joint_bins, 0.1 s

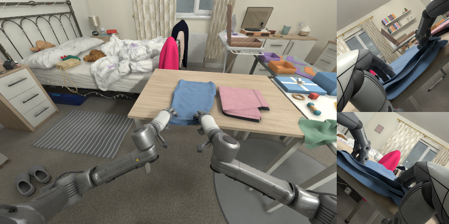R joints 33 39 -60 115 -22 -53 75, 644 -59 752, 59 21 -78, 74 27 62, 55, tips 14 21 134, 25 92 136, 6 92 135, -11 88 132. L joints 23 32 -46 116 -17 -49 56, 642 79 752, 59 -21 -78, -74 26 -62, 61, tips 13 -17 134, 25 -94 135, 6 -95 135, -11 -88 132. Torso joints 546. Base. Camera 138 14 1254, 75 13 -65, 16 -99 0

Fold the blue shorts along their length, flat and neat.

127 128 128 129 127 127 128 137 128 128 128 128 128 128 128 126 128 128 128 128 128 129 127 129 127 128 129 147 128 128 128 128 129 128 128 128 128 128 128 128 128 128 128 128
